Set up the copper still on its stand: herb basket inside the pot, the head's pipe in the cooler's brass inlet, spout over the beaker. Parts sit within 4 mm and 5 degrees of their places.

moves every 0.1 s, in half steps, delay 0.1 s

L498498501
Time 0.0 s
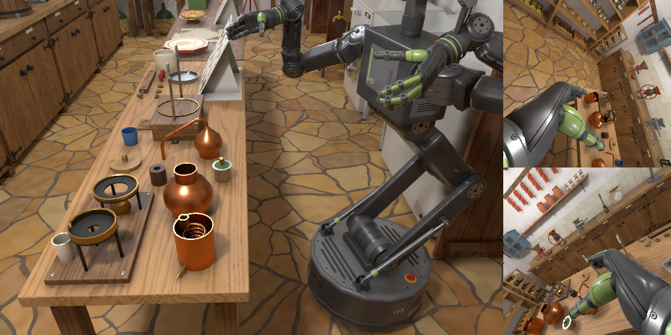C533 R493587589464530412407498537096t515488623i521606624m504606625r487607622l472604602e543640659 L568577457404521521510458590096t515512623i521394624m504394625r487393622l472396602e677596449

B501502500
B504507500
B507515500
R498498494 L499502493 B511523500
R498498491 B514530500
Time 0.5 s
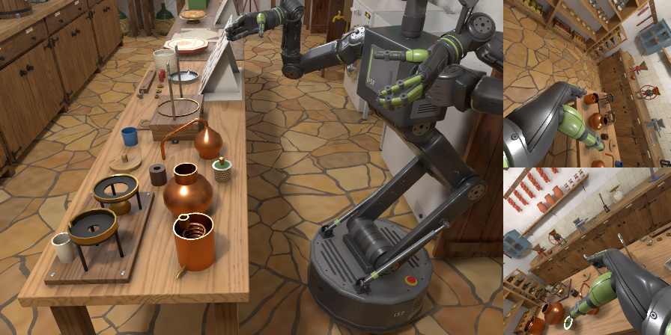C533 R492587585464529412407498537096t515488623i521606624m504606625r487607622l472604602e542640656 L567577453404521520510459591096t515512623i521394624m504394625r487393622l472396602e676596445

B517537500
B520543500
B523548500
B525552500
B527557500
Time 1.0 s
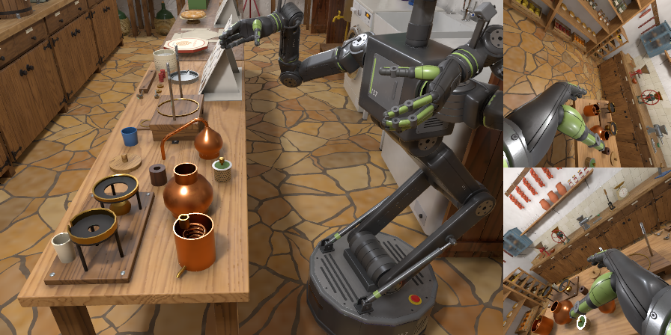C533 R488587560464530412407498537096t515488623i521606624m504606625r487607622l472604602e539640633 L563577427404521520510459590096t515512623i521394624m504394625r487393622l472396602e673596423

B529559500
B530562500
B530563500
B530563499
B530563499
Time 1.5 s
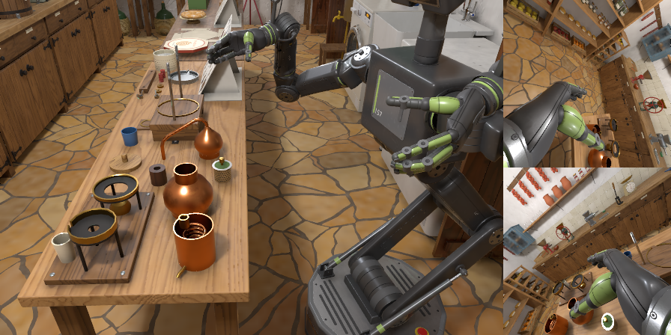C533 R482587523464530412407498537096t515488623i521606624m504606625r487607622l472604602e533640597 L556577390404521521510458590096t515512623i521394624m504394625r487393622l472396602e667596387

B529562500
B528559500
B526555500
B524551500
B522546500
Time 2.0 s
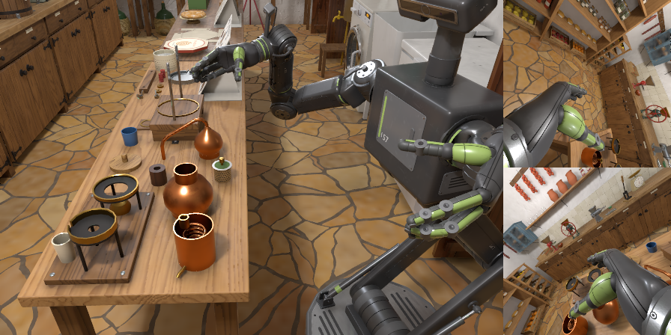C533 R476587487464530412407498538096t515488623i521606624m504606625r487607622l472604602e527640561 L550578354404521521510458590096t515512623i521394624m504394625r487393622l472396602e661596351

B520541500
B517534500
B514529500
B510521500
B506513500
